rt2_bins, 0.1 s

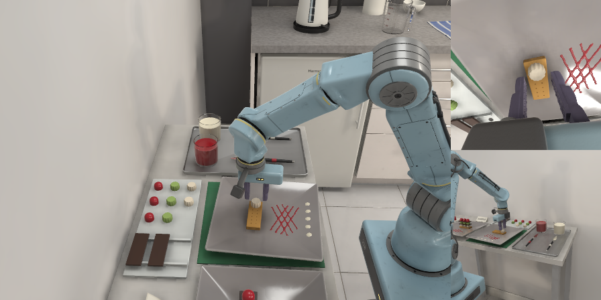R 501 -38 55, 0 -1 -100, -100 9 0, 33. Camera 507 718 728, 6 -81 -58, -100 -6 -2

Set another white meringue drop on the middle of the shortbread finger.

0 142 127 129 128 128 129 139
